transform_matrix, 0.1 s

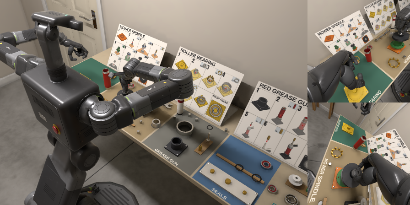R 371 82 153, 0 0 -100, 38 92 0, 7, tips 15 31 124, 16 62 125, 6 43 74, -10 40 66, -22 39 59. L 347 434 201, -11 -32 -94, -94 34 -1, 18, tips 17 -24 106, 17 -70 107, 6 -43 74, -10 -41 66, -21 -39 60. Base. Camera -384 -811 1054, 56 51 -65, 67 -74 0
right matrix: -0.925 0.380 -0.002 0.371 0.380 0.925 -0.005 0.082 0.000 -0.005 -1.000 0.153; gripper: 0.007; thumb: 0.015 0.031 0.124; index: 0.016 0.062 0.125; middle: 0.006 0.043 0.074; ring: -0.010 0.040 0.066; little: -0.022 0.039 0.059
left matrix: -0.317 -0.942 -0.111 0.347 -0.884 0.335 -0.325 0.434 0.343 -0.005 -0.939 0.201; gripper: 0.018; thumb: 0.017 -0.024 0.106; index: 0.017 -0.070 0.107; middle: 0.006 -0.043 0.074; ring: -0.010 -0.041 0.066; little: -0.021 -0.039 0.060
base: 0.000 0.000 0.000

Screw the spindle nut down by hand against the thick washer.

right matrix: -0.888 0.459 -0.002 0.372 0.459 0.888 -0.006 0.082 0.000 -0.006 -1.000 0.153; gripper: 0.000; thumb: 0.016 0.043 0.121; index: 0.016 0.052 0.122; middle: 0.006 0.043 0.071; ring: -0.010 0.040 0.063; little: -0.020 0.039 0.056
left matrix: -0.317 -0.942 -0.109 0.347 -0.885 0.335 -0.324 0.434 0.342 -0.006 -0.940 0.201; gripper: 0.017; thumb: 0.017 -0.025 0.106; ring: -0.010 -0.040 0.066; little: -0.021 -0.039 0.059
